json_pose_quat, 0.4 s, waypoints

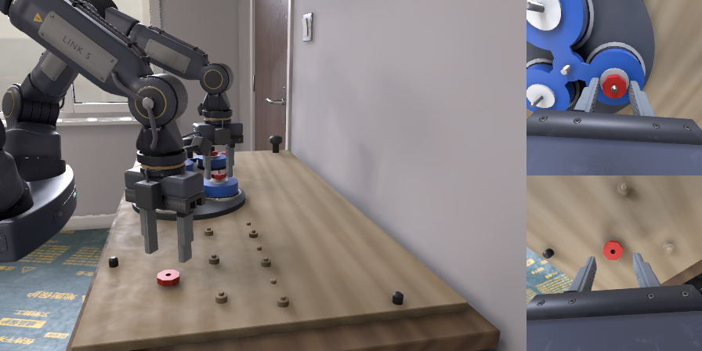R 422 -440 74, 0 0 -100, 79 -61 0, 53. L 536 -45 82, -1 0 -100, 97 23 -1, 44. Base. Camera 448 -1061 358, 18 95 -27, 98 -19 0
{"right": {"position": [0.422, -0.440, 0.074], "rotation": [0.000, -0.898, -0.440, 0.000], "gripper": 0.053}, "left": {"position": [0.536, -0.045, 0.082], "rotation": [0.002, -0.620, -0.784, 0.002], "gripper": 0.044}, "base": [0.000, 0.000, 0.000]}

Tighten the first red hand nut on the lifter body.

{"left": {"position": [0.536, -0.044, 0.081], "rotation": [0.002, -0.228, -0.974, 0.002]}}
